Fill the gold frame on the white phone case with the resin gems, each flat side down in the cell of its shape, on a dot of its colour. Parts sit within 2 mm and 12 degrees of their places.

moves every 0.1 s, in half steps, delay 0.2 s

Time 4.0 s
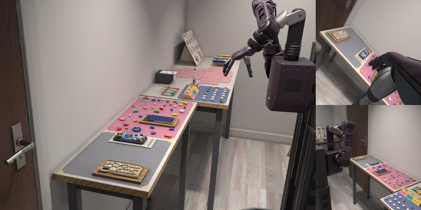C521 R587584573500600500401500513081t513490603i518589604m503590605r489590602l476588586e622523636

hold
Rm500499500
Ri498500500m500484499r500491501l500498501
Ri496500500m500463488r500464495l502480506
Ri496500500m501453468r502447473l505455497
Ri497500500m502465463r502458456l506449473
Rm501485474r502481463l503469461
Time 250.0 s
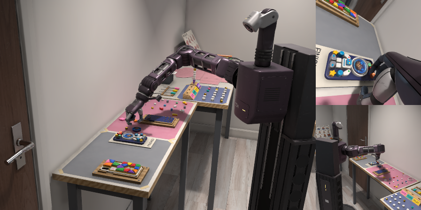C521 R481656613500600500428500431020t514517591i514562591m505536562r492534555l482533550e547590670

R496500622500446500500
R497504618500448500500
R497516595500456502500
R498528569500468502500
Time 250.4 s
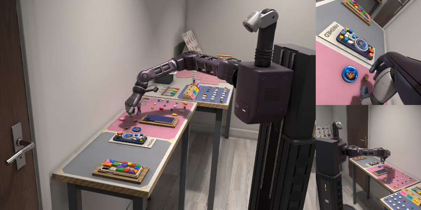C521 R480657639501600500456500410020t514517591i514562591m505536562r492534555l482533550e550595672

R498532538502482500500
R499528514502492500500
R502516502
R502506498
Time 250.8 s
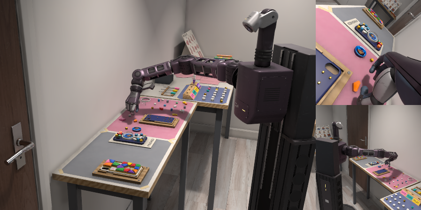C521 R479662652500600499474499403020t514517591i514562591m505536562r492534555l482533550e545599668

hold
hold
hold
hold
R502520498500502500500
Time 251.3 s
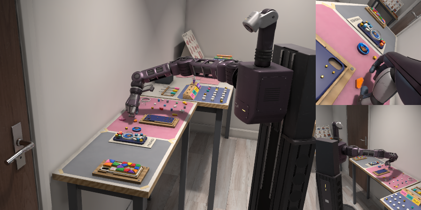C521 R479664652500600500475500403020t514517591i514562591m505536562r492534555l482533550e545599668

R503540496500504500500
R503538496
R501524496
hold
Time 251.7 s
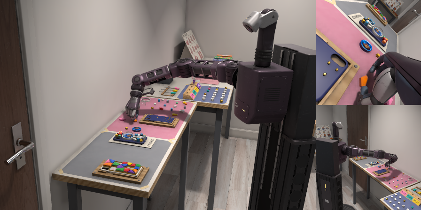C521 R480670652500600500473500404020t514517591i514562591m505536562r492534555l482533550e544602667

hold
R502498498
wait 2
Rt501505500i501495500
hold
Rt500504500i500495500
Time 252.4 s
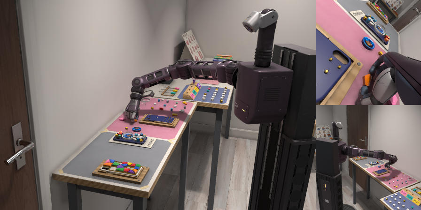C521 R480671652500600500473500404019t514517591i514562591m505536562r492534555l482533550e544603666

Rt500502500i500495500
Rt499499500i500499500
Rt499498499m500500499
Rr500500499l501500499
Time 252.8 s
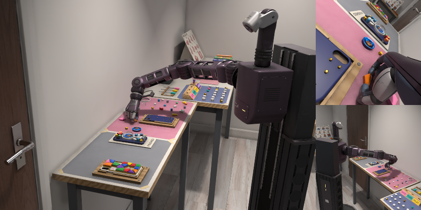C521 R480671652500600500473500404013t514521591i514557592m505536562r492534555l482533550e544603666

Rt500501499i500498499m500500498
Rr500500498
hold
hold
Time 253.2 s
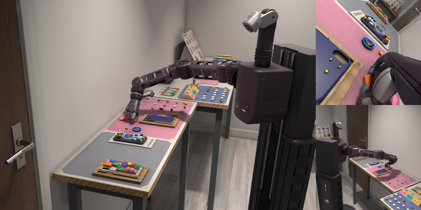C521 R480671652500600500473500404014t514520590i514556591m505536561r492534554l482533549e544603666

R502480498
R502458492
R501438474502504500500
R504432452502510498500
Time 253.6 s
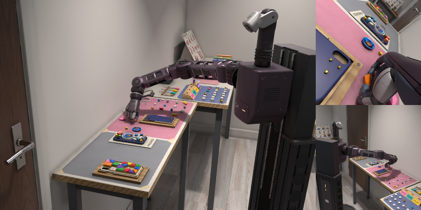C521 R480670652500600500473500404013t514520590i514556591m505536560r492534553l483533549e544603667

R504446421500514500500e515466515
R505468395498518500500
R504486380500522500500
R504496376500524500500
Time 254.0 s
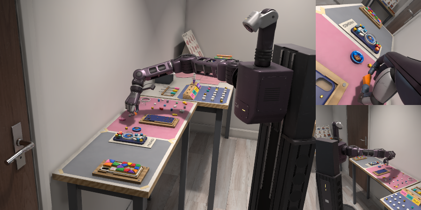C521 R480658642500600501467501406013t514520590i514556591m505536560r492534553l483533549e548596670

R503498374498524500500
R505498374498524500500
R505498374500524500500
R504498376500524500500
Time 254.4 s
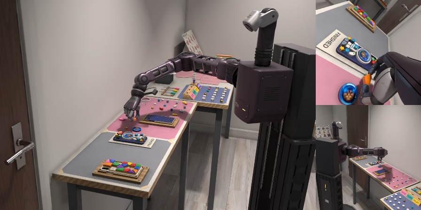C521 R480657617500600501452501412013t514520590i514556591m505536560r492534553l483533549e545593668

R505498374498524500500e441460429
R504498376498524500500
R504498376500524500500
R504500376500524500500
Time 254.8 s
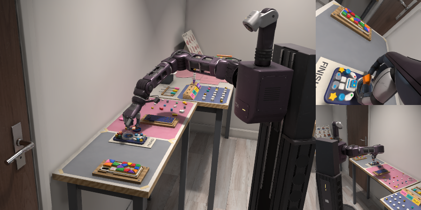C521 R481657588500600501437501422013t514520590i514556591m505536560r492534553l483533549e531586652

R503500374500524502500
R502498378498524502500
R503498384498524500500e469510402
R504498397500520500500e476506404
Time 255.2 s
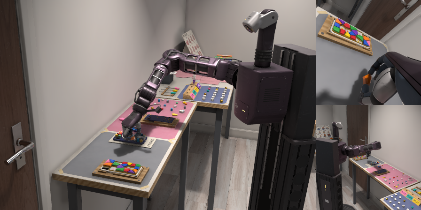C521 R481657562500600501425501434013t514520590i514556591m505536560r492534553l483533549e521588633

R505498425500514502500e486506428
R505500454500508502500e494504458
R502498480
R501498494500502500500
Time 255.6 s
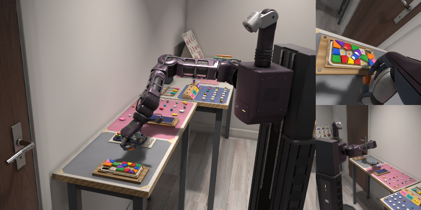C521 R482656543500600500417500444013t514520590i514556591m505536560r492534553l483533549e518589617

hold
hold
B500501500
B504509500
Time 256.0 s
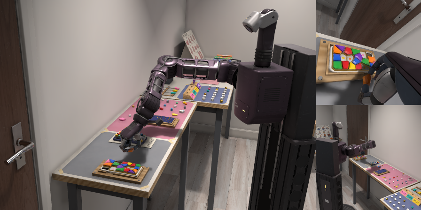C521 R482656542500600500416500445013t514520590i514556591m505536560r492534553l483533549e518589616

B509522500
B514533500
B514533500
B510524500
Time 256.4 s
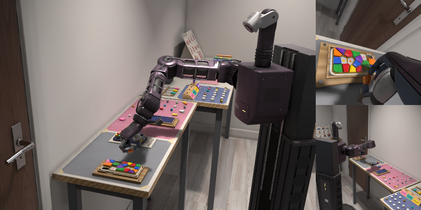C521 R481656536500600500416500445013t514520590i514556591m505536560r492534553l483533549e516589607

B504509500
hold
hold
hold
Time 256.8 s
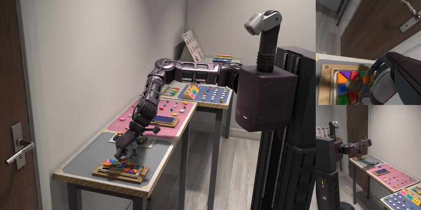C521 R479656525500600501416501445013t514520590i514556591m505536560r492534553l483533549e515589601

hold
hold
hold
hold
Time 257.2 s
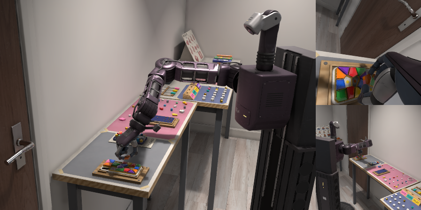C521 R479656526500600500416501445013t514520590i514556591m505536560r492534553l483533549e515589601

R503506496
R504516493500498500500
R504520493
R503520495500496500500
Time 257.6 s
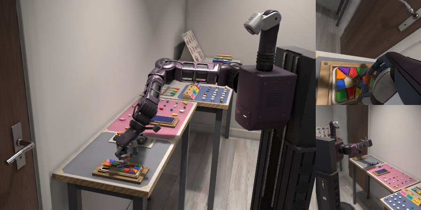C521 R479657526500600500416500445013t514520590i514556591m505536560r492534553l483533549e515589601

R503520495
R503518495
R503512495
R503508496
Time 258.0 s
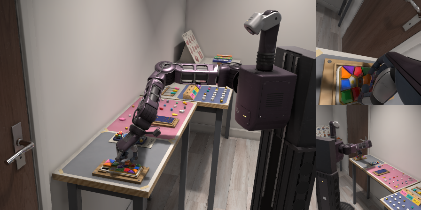C521 R479662525501600500418501443013t514520590i514556591m505536560r492534553l483533549e515593599

hold
hold
hold
Ri500499500
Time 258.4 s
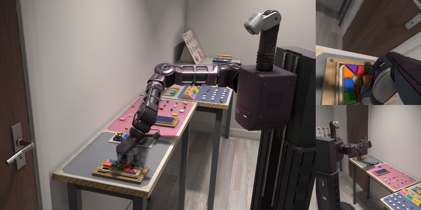C521 R479664525501600500418501443013t514520590i514556591m505536560r492534553l483533549e515594599

Ri500499500
Rt500498500i500502500
Rt500497500i500503500
hold
Rt500499500i500502500m500500501r500500501
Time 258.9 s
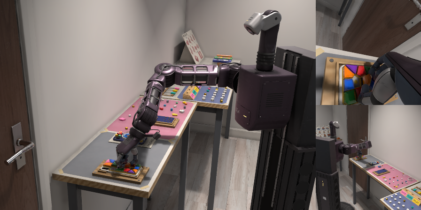C521 R479664525501600500418501443015t514519590i514557591m505536560r492534553l483533549e515594599

Rl500500501
Ri500501500m500500502r500500502
Rl500500501
Rt500500501
hold
R502496498t500499500i499502500
R502482500
R501468506t500499500
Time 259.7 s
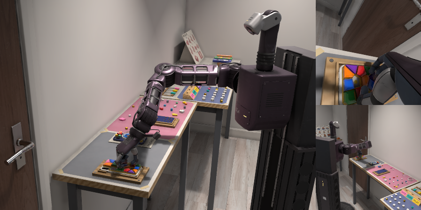C521 R479664525501600500418501443018t514518591i514560592m505536562r492534555l482533550e515594599

R499466524500508500500
R496470548500516500500e506476542
R492480580500526500500e510482561
R489492606500534500500e517488579
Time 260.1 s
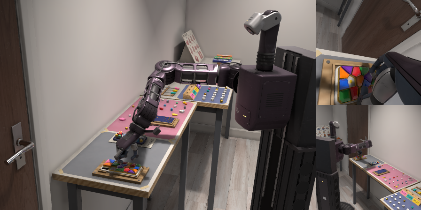C521 R479659527501600500417501445020t514517590i514562592m505536562r492534555l482533550e515591602

R488500622500538500500e522496584
R487500624502540500500
R487498624502540500500
R488498622500540500500
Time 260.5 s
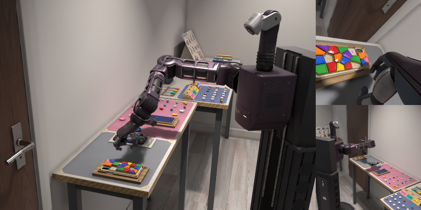C521 R476656551500600499405500468020t514517591i514562592m505536562r492534555l482533550e520588621

R487500624500540500500e537496569
R486500624502540500500
R486498622502540500500
R486498624502540498500
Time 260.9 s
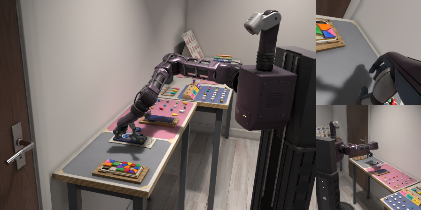C521 R473656574500600499400500494020t514517591i514562592m505536562r492534555l482533550e526589633

R487500624500538500500
R487500624500540500500e540498545
R486498624502540500500
R486498622502540500500
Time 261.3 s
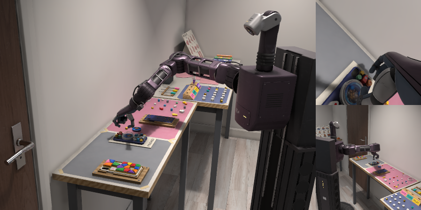C521 R470657604500600499403500526020t514517591i514562592m505536562r492534555l482533550e537590647

R486500622502540500500
R486498624502540500500
R486500624500540500500
R487504618500538500500
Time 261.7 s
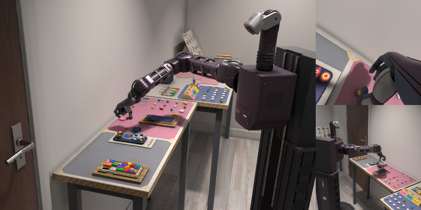C521 R466656630500600500415500552020t514517591i514562592m505536562r492534555l482533550e542591653

R489516594502530500500
R493528568502522500500e487506491
R497532536502512500500
R499528514
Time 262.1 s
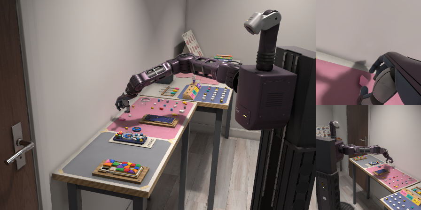C521 R464659653501600499430501572020t514517591i514562592m505536562r492534555l482533550e542593653

R502516502
hold
hold
hold
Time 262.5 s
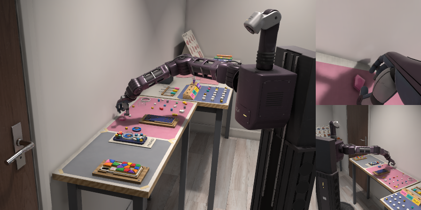C521 R463664656501600500433501574020t514517591i514562592m505536562r492534555l482533550e541594652

R502498498500502500500
R500510498
R501532496
R501540496
R502530498
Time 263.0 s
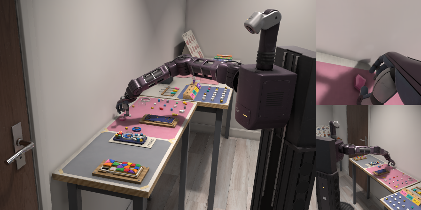C521 R463667656501600500433501575020t514517591i514562592m505536562r492534555l482533550e540595651

R502516498
hold
hold
hold
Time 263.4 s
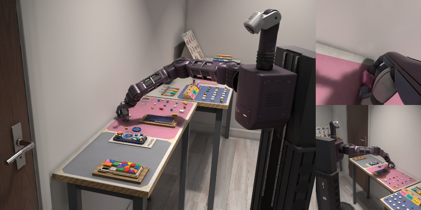C521 R463672656501600500433501575020t514517591i514562591m505536562r492534555l482533550e539597650

hold
hold
R500498498
hold
R500498498
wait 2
Rt501505500i501495500
hold
Ri501495500
Rt500502500i500495500
Rt500498500i500499500
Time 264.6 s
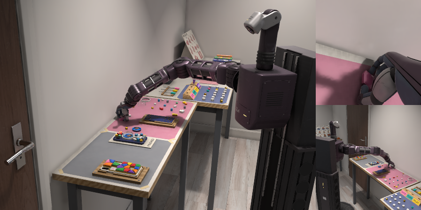C521 R463672656501600500433501575014t514521591i514558592m505536562r492534555l482533550e539597650

Rt499498499m500500499r500500499
Rt499500499i500498499l500500499
Rm500500498r500501498
Rt500502500
hold
